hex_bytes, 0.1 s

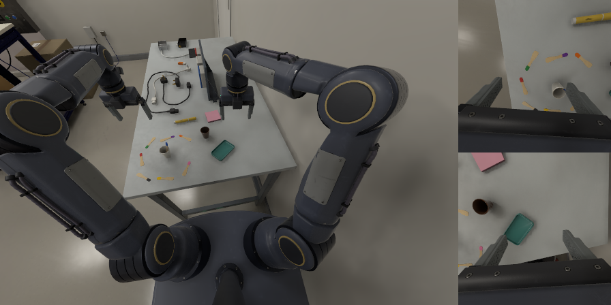R 29 432 460, 2 100 5, 100 -2 3, 95. L -385 442 465, 0 100 0, 100 0 8, 110. Camera 618, 0 84 55, 100 0 0

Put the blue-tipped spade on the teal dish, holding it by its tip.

7A46E180E7D986285C3C9800800800800800800000
